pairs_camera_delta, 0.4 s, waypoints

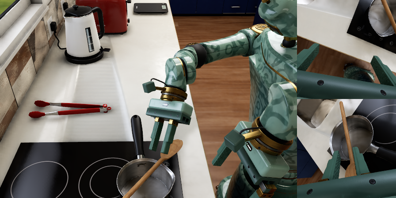R 28 123 728, -27 94 -19, -76 -9 65, 27. L 161 169 569, -34 77 54, -19 -62 76, 110. Camera 654, 1 -80 -60

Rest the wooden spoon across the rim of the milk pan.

R: position x=+25 y=-81 z=-2 rotation rx=-0.1 ry=+0.1 rz=+0.1 grip=+63 | L: position x=+0 y=+0 z=+0
